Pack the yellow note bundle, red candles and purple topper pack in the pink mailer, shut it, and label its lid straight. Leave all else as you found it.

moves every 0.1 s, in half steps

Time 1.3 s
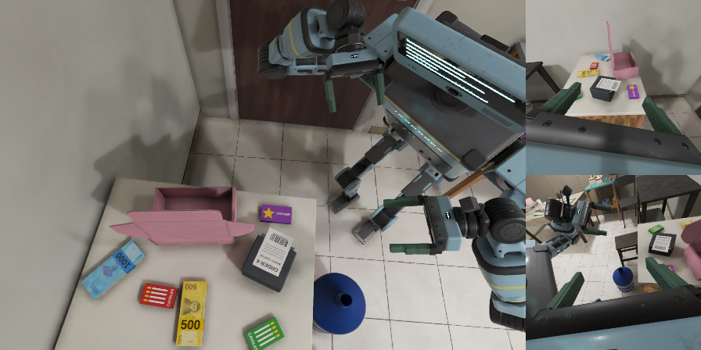C563 R559645372516549414401504483110e509679445 L571662303407535504515530594110e658699263

hold
L503494493502496499500
L506482481505492494500
L511468465510486490500
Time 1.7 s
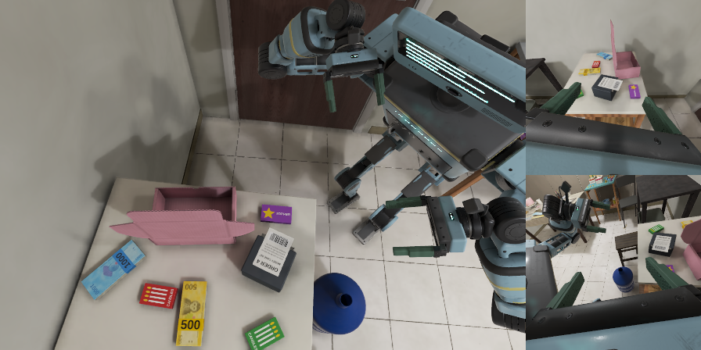C563 R559645372516549414401504483110e509679445 L572659300408538501512527596110e658697262

L515456449515478487500
L517450441516474484500
L518446440517472483500
L518444440517472483500e495424486
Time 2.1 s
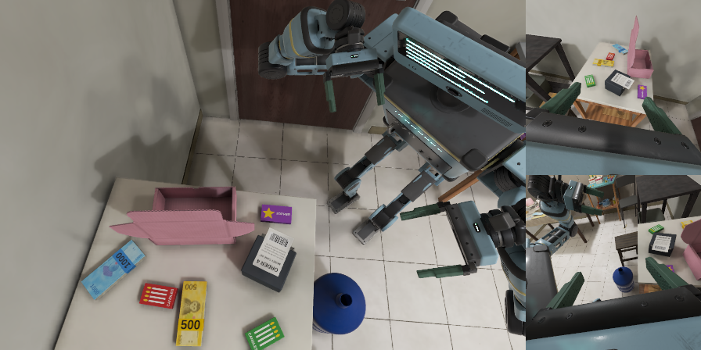C563 R559645372516549414401504483110e509679445 L576648287414549489495514599110e655685259

L518444440517472483500e511414487
L521446440517472483500e525412490
L521448443517474486500e526416496
L518456453513478488500e524430500
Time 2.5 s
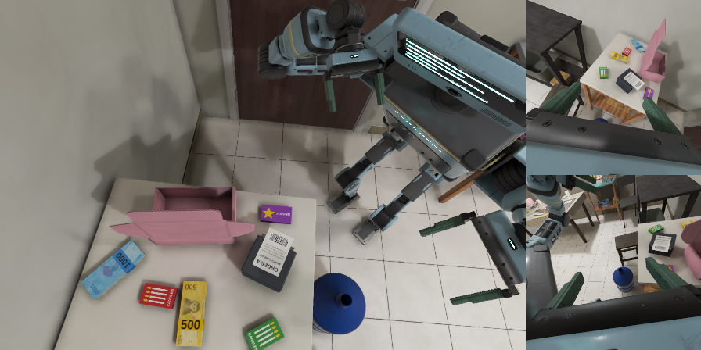C563 R559645372516549414401504483110e509679445 L580637274423561480477502597110e659666257

L513468466510484490500e520446500
L506482481506490495500e512470503
hold
hold
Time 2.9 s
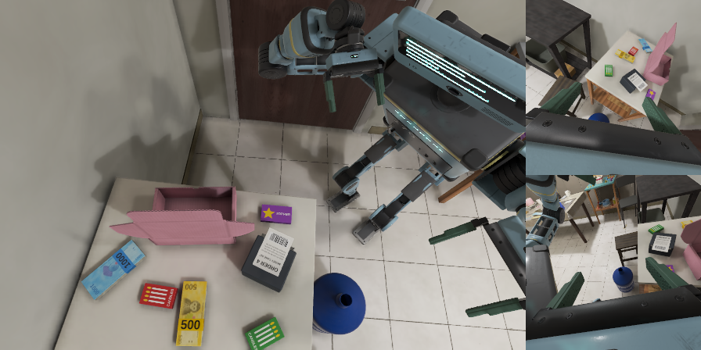C563 R559645372516549414401504483110e509679445 L581634271427564478471499596110e661659257

L500500500
hold
B501499499
B505495497
B511490494
L496500501499500498500 B517484492
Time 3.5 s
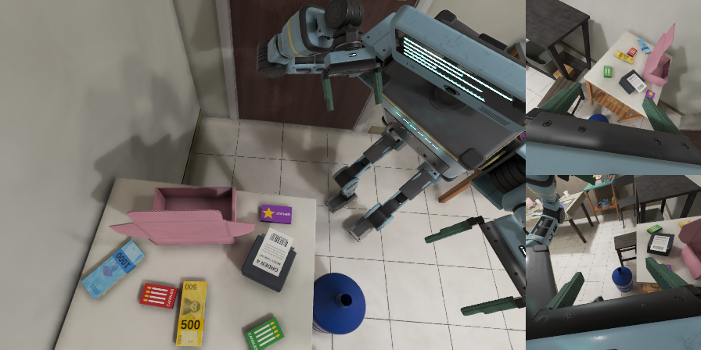C563 R556645373515549414401504484110e507679446 L578633272426564479472499596110e657659257

B522480489
B526476487
B529472484
B532468483
